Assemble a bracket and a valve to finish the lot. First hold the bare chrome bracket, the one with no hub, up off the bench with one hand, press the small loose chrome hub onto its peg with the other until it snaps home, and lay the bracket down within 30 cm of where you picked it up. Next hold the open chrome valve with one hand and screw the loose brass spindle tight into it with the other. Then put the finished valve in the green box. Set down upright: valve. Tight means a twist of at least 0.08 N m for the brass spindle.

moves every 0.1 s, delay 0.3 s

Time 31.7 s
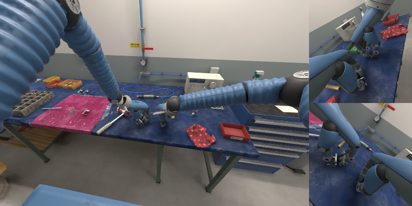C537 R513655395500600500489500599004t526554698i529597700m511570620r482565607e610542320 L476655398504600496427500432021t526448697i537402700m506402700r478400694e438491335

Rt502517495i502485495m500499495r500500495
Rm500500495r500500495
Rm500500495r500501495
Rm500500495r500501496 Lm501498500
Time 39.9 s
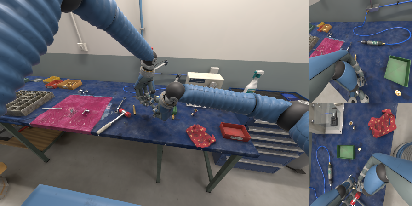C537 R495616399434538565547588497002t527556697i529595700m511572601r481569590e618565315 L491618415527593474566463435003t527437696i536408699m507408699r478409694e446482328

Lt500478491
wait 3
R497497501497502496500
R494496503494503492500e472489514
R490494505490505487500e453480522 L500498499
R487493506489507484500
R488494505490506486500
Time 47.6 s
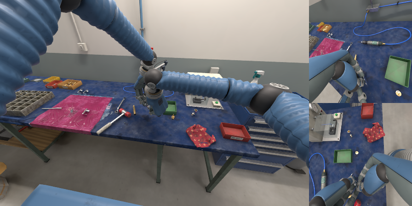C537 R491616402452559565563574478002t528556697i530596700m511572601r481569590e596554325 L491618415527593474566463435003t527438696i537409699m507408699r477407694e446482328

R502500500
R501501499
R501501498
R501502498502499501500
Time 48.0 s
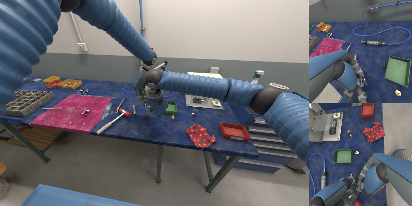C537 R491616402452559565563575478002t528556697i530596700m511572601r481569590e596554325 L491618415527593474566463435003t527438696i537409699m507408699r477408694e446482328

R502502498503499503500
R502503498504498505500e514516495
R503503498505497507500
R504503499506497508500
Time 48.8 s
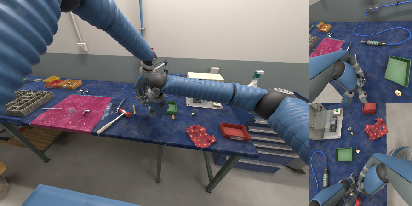C537 R491618402446551567558580485002t528556697i530595700m511572601r481569590e604560322 L491618415527593474566463435003t527438696i537409699m507408699r477407694e446482328

R503503498506497508500
R502502499504498506500
R500501499
R499500500
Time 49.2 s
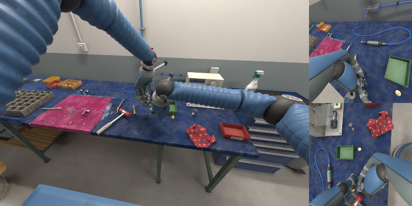C537 R492618402440541568551586494002t527556697i530595700m511572601r481569590e611564319 L491618415527593474566463435003t527438696i537409699m507408699r477408694e446482328

R498499501
R497499501500500499500
hold
hold
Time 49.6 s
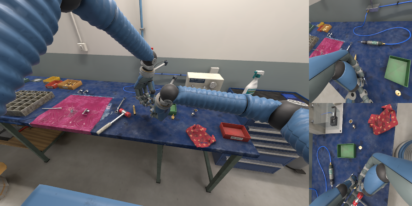C537 R492618402437537568548588497002t527556697i530595700m511572601r481569590e613566318 L491618415527593474566463435003t527438696i537409699m507408699r477408694e446482328

hold
hold
R500499499499500500500t502507498i501492497
Rt501500500i500499500
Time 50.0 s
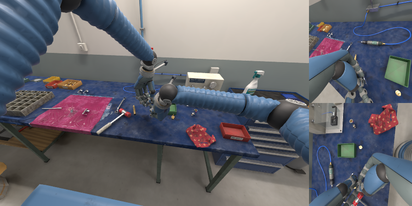C537 R491619403437537568548587497002t527556697i530595700m511572601r481569590e612566318 L491618415527593474566463435003t527438696i537409699m507408699r477408694e446482328

Rt500499500i500502500
R500498499t500498500i500503500
Rt500497500i500504500
Rt500495500i499505500m500500503r500498504
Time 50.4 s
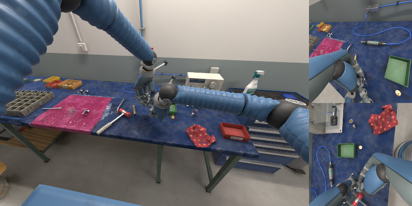C537 R491619403437538568548587496005t527554698i530596700m511572601r481569590e611566318 L491618415527593474566463435003t527438696i537409699m507408699r477408694e446482328

Rt500495500m500495507r500498508
Rm499500508r500498508
Ri499501500m500497508r500499508
Rm499501511r500498507
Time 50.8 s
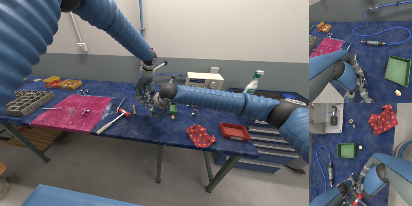C537 R491619403437538568548587496011t527550698i529601700m511572603r482568593e611566318 L491618415527593474566463435003t527438696i537409699m507408699r477408694e446482328

Rt500499500r500498506
hold
Rm500501502
Rr500500501
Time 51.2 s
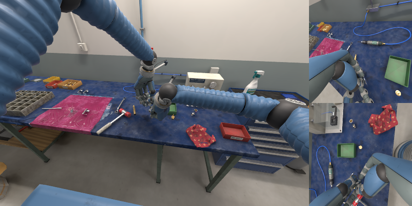C537 R491619403437538568548587496012t527547698i528603700m511569616r482565604e611566318 L491618415527593474566463435003t527438696i537409699m507408699r477408694e446482328

Rm500500501
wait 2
R501498498
R503497496
R505496493
R508494490
R509493488
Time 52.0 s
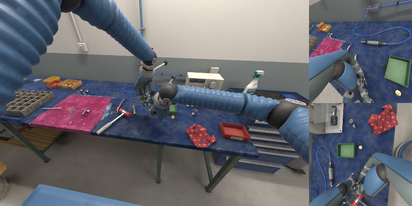C537 R491619403437538568548587496014t527547698i528603700m511570619r482565606e612565318 L491618415527593474566463435003t527438696i537409699m507408699r477408694e446482328

R510493488
R508494490
R506495493
hold
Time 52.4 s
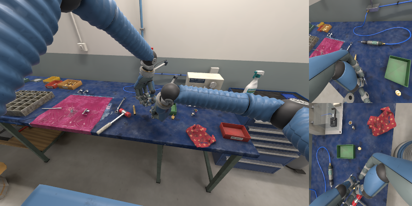C537 R494617400437538568548587496014t527547698i528603700m511570619r482565606e615565317 L491618415527593474566462435003t527438696i537409699m507408699r477408694e446482328

Ri501500500
R500498498
hold
hold
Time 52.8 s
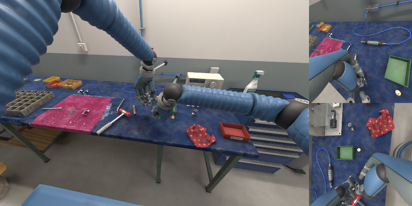C537 R495616399437538568548587496014t527547698i529603700m511570619r482565606e616564316 L491618415527593474566463435003t527438696i537409699m507408699r477408694e446482328

Ri499500500
Rt500503500i499498500
Rt500504500i500497500
Ri500496500
Rt500503500i500496500
Rt500503500i500496500
Ri500496500
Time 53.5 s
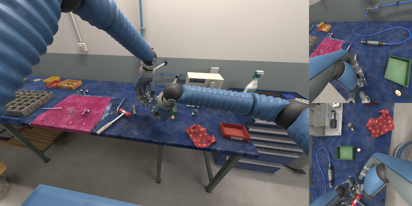C537 R495616398437538568548587496009t527550698i529601700m511570619r482565606e616564316 L491618415527593474566463435003t527438696i537409699m507408699r477408694e446482328

Rt499503500i500496500
Rt499503500i500496500
Rt500503500i501496500
Rt500503500i500496500
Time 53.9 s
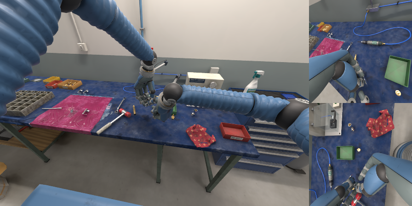C537 R495616398437538568548587496003t527553698i529595700m511570619r482565606e616564316 L491618415527593474566463435003t527438696i537409699m507408699r477408694e446482328

Rt500503500i500496500
Rt500503500i501496500
Rt500503500i501495500
Rt500503500i501495500
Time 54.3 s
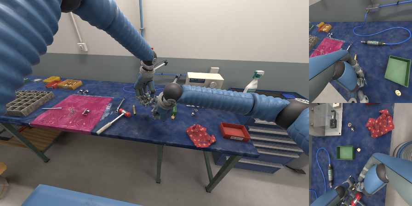C537 R495616398437538568548587496000t527557698i530590700m511570619r482565606e616564316 L491618415527593474566463435003t527438696i537409699m507408699r477408694e446482328

Rt500503500i500497500
Rt500503500
Rt500504500
Rt500504500
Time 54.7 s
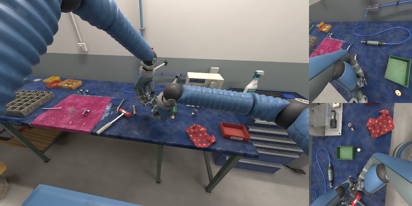C537 R495616398437538568548587496000t527561698i531585700m511570619r482565606e616564316 L491618415527593474566463435003t527438696i537409699m507408699r477408694e446482328

Rt500502499i501496499
Rt500502499i501495499m500500496r500500496
Rt500502499m500499495r500500495
Rm500499495r500500495
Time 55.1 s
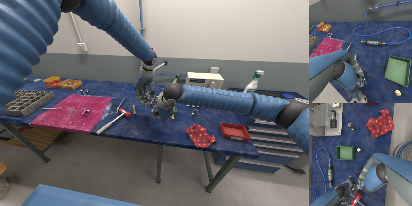C537 R495616398437538568548587496000t527563698i530586701m511570619r482565606e616564316 L491618415527593474566463435003t527438696i537409699m507408699r477408694e446482328

Rm500500496r500501496
Rm500501496r500501497
Rr500501498
hold
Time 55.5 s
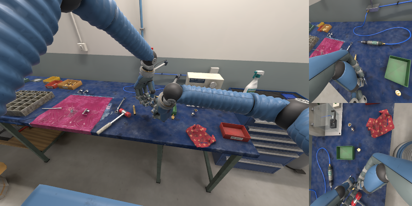C537 R495616398437538568548587496000t527562698i531584700m511569613r482565600e616564316 L491618415527593474566463435003t527438696i537409699m507408699r477408694e446482328

R500499499r500500499
R499500500i500497499m500500499 Lt502477491m501508495r501501500
R498502502i500498499
R496503503
R495503504 L501498498
R494503504
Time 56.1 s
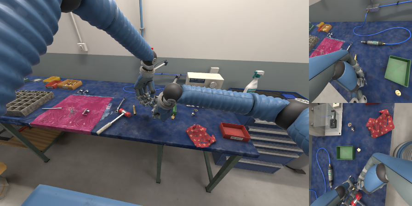C537 R495616399437538568548587496000t527562698i531584700m511570610r482566598e616564316 L491618415527593474566463435003t527438696i537409699m508409698r478408694e446482328

R494503504e493507502 L501497497
R495502504t500507498i501493498m500500501e492508502 L501497497
R495502505t502519494i504481493m501500500 L503496496
R494502506t504531488i506470487m500500497r500501497 L504496495
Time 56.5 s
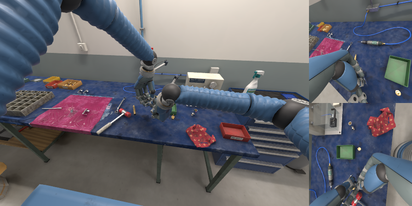C537 R493618400437538568548587496000t526562698i530584700m511570610r482566598e614565317 L491618415527593474566463435003t527438696i537409699m508408698r478407695e446482328

R494502507t504531488i506469486m500500495r500501496 L504496494t503478492m500510496r500505499
R493503508i505470486m500500495r500501496 L505497493
R492503509m500501496r500501496 L506497492t504477491i499515495m500509497r500510496
R491503510m500501497r500501497 L507497491
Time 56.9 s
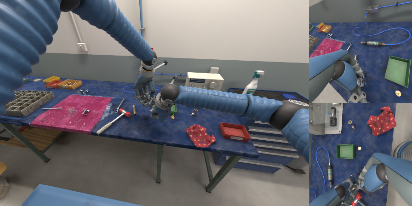C537 R492619401437538568548587496000t526564697i531583700m511570607r482567595e613566317 L491618415527593475566463434004t526437696i537409699m508406699r478403696e446482327

R491503511m500501497r500502498 L507497489
R490504512m500501498r500501499 L508496488
R490504513
R489504514r500500499 L510497487i500518493r501512495
